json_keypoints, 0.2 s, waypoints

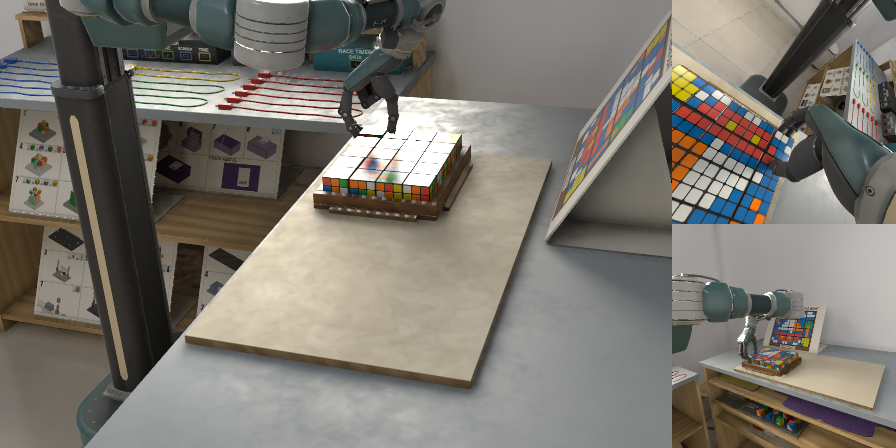R 431 37 71, 16 0 -99, -99 -3 -16, 44, tips 15 18 125, 24 77 126, 6 77 125, -10 43 55, -22 42 51. Base. Camera 942 -1360 657, -35 82 -46, 93 36 -6
{"arm": {"points": [412.0, 37.1, 189.8, 462.6, 37.6, 76.3, 399.3, 35.7, 66.2], "thumb": [14.6, 18.2, 124.5], "index": [23.8, 77.2, 125.9], "middle": [6.4, 77.3, 125.5], "ring": [-10.4, 42.7, 55.4], "little": [-22.1, 42.2, 50.6]}, "base": [0.0, 0.0, 0.000]}

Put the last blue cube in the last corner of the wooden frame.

{"arm": {"points": [403.1, 36.1, 185.9, 462.5, 37.8, 76.8, 399.8, 36.0, 61.7], "thumb": [14.7, 16.2, 124.5], "index": [23.7, 76.4, 125.8], "middle": [6.3, 75.8, 125.3], "ring": [-10.2, 42.6, 55.5], "little": [-21.4, 41.7, 51.0]}, "base": [0.1, -0.1, 0.000]}
